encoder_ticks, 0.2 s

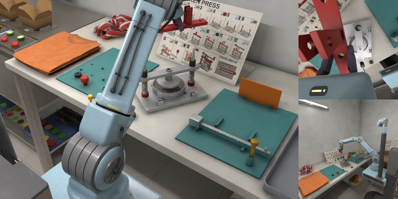R joints -4 41 33 70 -64 81 -132, 674 183 1105, 29 -17 -94, -49 -87 1, 36. Torso joints 533. Base. Camera -248 -421 1580, 62 51 -59, 63 -78 -2
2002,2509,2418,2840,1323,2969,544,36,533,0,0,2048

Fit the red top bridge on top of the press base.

2027,2478,2430,2933,1338,2905,607,1,533,0,0,2048
